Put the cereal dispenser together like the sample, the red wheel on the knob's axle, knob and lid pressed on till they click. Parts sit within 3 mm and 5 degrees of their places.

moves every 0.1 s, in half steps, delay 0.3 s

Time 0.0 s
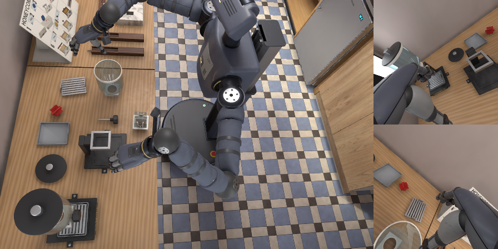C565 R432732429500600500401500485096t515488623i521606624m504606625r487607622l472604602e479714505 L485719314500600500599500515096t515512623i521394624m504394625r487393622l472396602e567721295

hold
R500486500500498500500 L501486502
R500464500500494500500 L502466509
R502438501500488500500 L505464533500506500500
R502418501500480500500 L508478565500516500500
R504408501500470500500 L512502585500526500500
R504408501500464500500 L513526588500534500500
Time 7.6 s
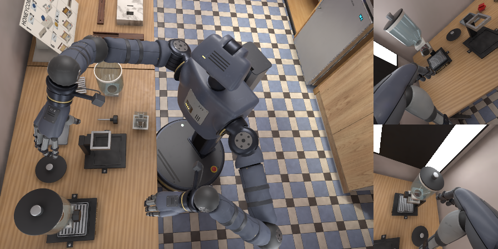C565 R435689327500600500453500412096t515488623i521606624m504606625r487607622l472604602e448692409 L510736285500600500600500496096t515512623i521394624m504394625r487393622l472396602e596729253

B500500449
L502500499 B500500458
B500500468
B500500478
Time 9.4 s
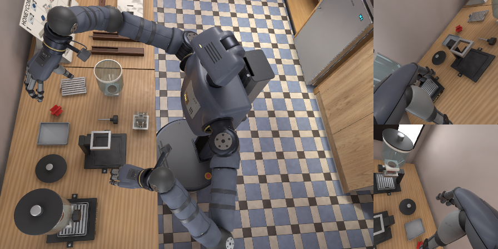C565 R424689361500600500433500426096t515488623i521606624m504606625r487607622l472604602e457692438 L486736302500600500596500471096t515512623i521394624m504394625r488395622l472396602e562729250

Lr501512464l503522457
Lr501501486l500502475
Lr500499497l500500494
L501496504t500495501i500508501m500505500r500500498l500500496
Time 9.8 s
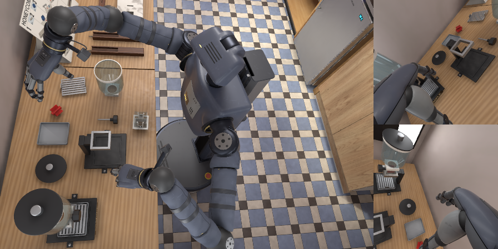C565 R424689361500600500433500426096t515488623i521606624m504606625r487607622l472604602e457692438 L486736302500600500596500471096t515512623i523394624m506394625r490460574l479462575e562729250

L501482517500502500500t500488501m500512500
L500474534500508500500t500492501i501507500
L500486563500520500500t500494500i501504500m500505500
L501506586500532500500t500495501i500503501m500502500
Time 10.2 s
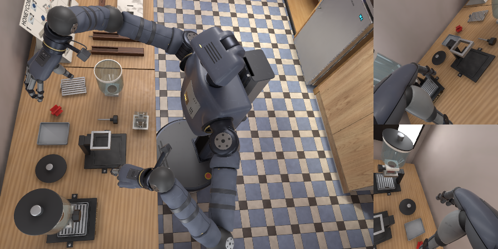C565 R424689361500600500433500426096t515488623i521606624m504606625r487607622l472604602e457692438 L486735303500600500596500471096t515509624i523400625m506397625r490460567l478462561e560729250

L502520592500538500500t500487501i499507501m500505500r500499498l501499498
L501526588500540500500t500501500i500501500m500501500r500499500l501500500
L502530584500540500500t500504499r500500501
L502534584502538501500l500500501
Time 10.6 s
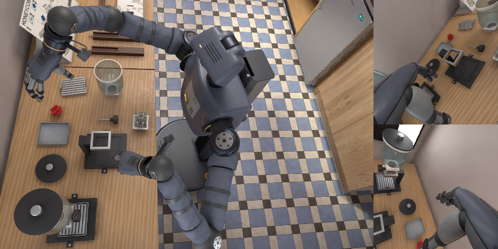C565 R424689361500600500433500426096t515488623i521606624m504606625r487607622l472604602e457692438 L487734317500600500589500455079t515499625i524405626m506406625r490460566l478461559e546731253

L500536584502538501500
L500536584500540500500
L501538582500540500500
L503540580500538500500
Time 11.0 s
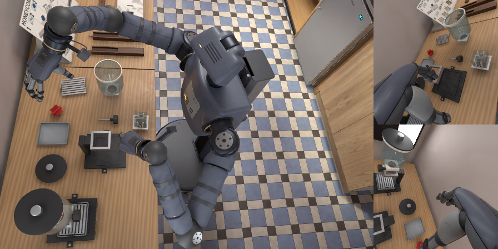C565 R424689361500600500433500426096t515488623i521606624m504606625r487607622l472604602e457692438 L487741335500600500572500431079t515500624i524406626m506406625r490460566l479461560e532736259

L503540580502538501500
L501542580502538501500
L502544578500538500500
L500546577500538500500
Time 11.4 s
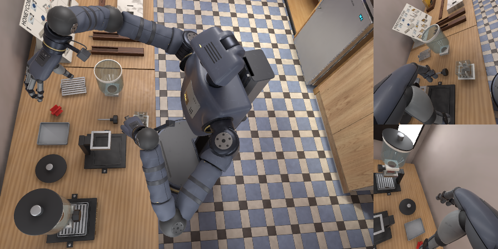C565 R424689361500600500433500426096t515488623i521606624m504606625r487607622l472604602e457692438 L487749353500600499549500413080t515501624i524406626m506406625r490460566l479461560e520743269

L500550575500538500500
L502552570502536501500
L502554561502532501500
L502554549500524500500
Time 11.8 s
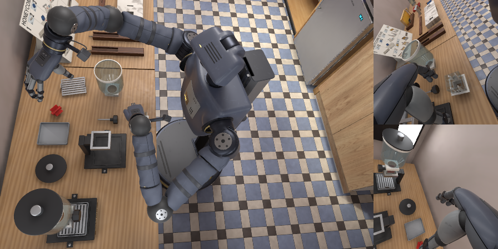C565 R424689361500600500433500426096t515488623i521606624m504606625r487607622l472604602e457692438 L487759370500600500522500402080t515501624i524406626m506406625r490460566l479461560e510749281

L500546529500512500500
L500532513502504501500
L501516502
hold
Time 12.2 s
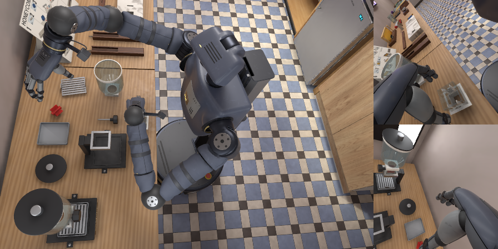C565 R424689361500600500433500426096t515488623i521606624m504606625r487607622l472604602e457692438 L487771382500600499501499400080t515501624i524406626m506406625r490460566l479461560e507756290

hold
hold
L499516502
L498534501
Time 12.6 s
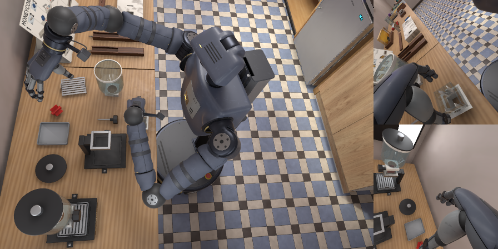C565 R424689361500600500433500426096t515488623i521606624m504606625r487607622l472604602e457692438 L487774383500600500501500400080t515501624i524406626m506406625r490460566l479461560e507757290

L498544499498500499500
L498544499
L500536500
L500526500
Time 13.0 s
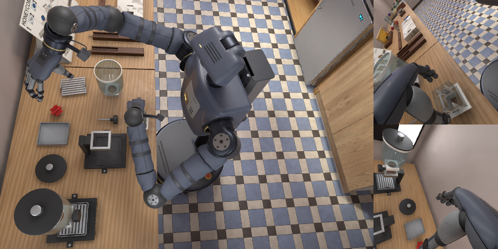C565 R424689361500600500433500426096t515488623i521606624m504606625r487607622l472604602e457692438 L487780383500600500500500400080t515501624i524406626m506406625r490460566l479461560e509760290

L500514500
hold
hold
hold
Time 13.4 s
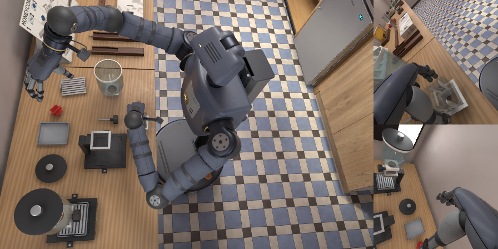C565 R424689361500600500433500426096t515488623i521606624m504606625r487607622l472604602e457692438 L487786383500600499500499400080t515501624i524406626m506406625r490460566l479461560e511763289

Lt500490500i500508500m500508500
Lt500487500i500511500m500512500
Lt500487500i500511500m500512500
Lt500495500
Lt500494500i500501500m500501500r500500499l500500499
Lt501482498i499505499m500506498r500500497l500500497
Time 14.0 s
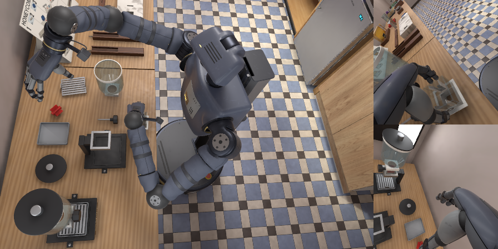C565 R424689361500600500433500426096t515488623i521606624m504606625r487607622l472604602e457692438 L487786383500600499501499400061t515491624i524415626m506415625r490460566l479461560e511763289

Lt502471495i499511499m500511497l501500497
Lt502474495i499512499m500512497r500500497
Lt501471494i499517498m500517496r500500497l501499498
Ll501499498
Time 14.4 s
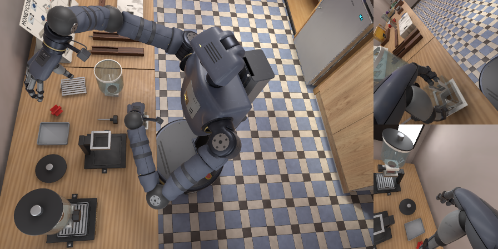C565 R424689361500600500433500426096t515488623i521606624m504606625r487607622l472604602e457692438 L487786383500600499500499400056t515487624i524417625m506417625r490460564l478461558e511763289

L500490500m500517497r500500497l500500498
L501474498t502471494m500516497l500500498
L502464499r500499497l500500498
L502466501
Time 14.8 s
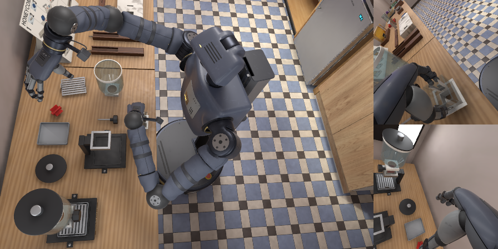C565 R424689361500600500433500426096t515488623i521606624m504606625r487607622l472604602e457692438 L487786383500600499501499400054t515487624i524418625m506418625r490460561l479460555e511762289

L500476500r500499498l500499498
L500488500
hold
Lr500499499l500499499
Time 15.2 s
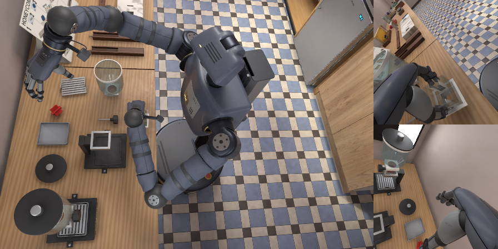C565 R424689361500600500433500426096t515488623i521606624m504606625r487607622l472604602e457692438 L487780383500600500500500400054t515487624i524418625m506418625r490459558l479460553e509760290

hold
L500488500500496500500
L498468499500490500500r499499499
L497448497500482500500
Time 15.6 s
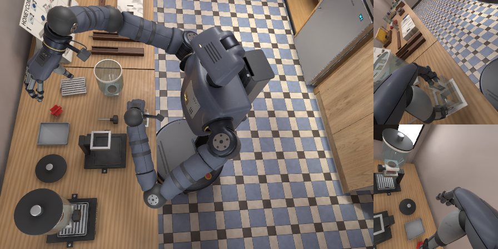C565 R424689361500600500433500426096t515488623i521606624m504606625r487607622l472604602e457692438 L487778383500600499500499400054t515487624i524418625m506418625r490458557l478458551e509759290

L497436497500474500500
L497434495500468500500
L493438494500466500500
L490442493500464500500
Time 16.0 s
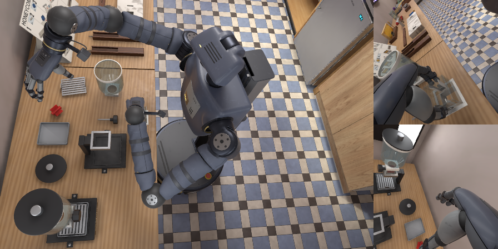C565 R424689361500600500433500426096t515488623i521606624m504606625r487607622l472604602e457692438 L486768382500600499513499401054t515487624i524418625m506418625r490457556l478458551e506754289

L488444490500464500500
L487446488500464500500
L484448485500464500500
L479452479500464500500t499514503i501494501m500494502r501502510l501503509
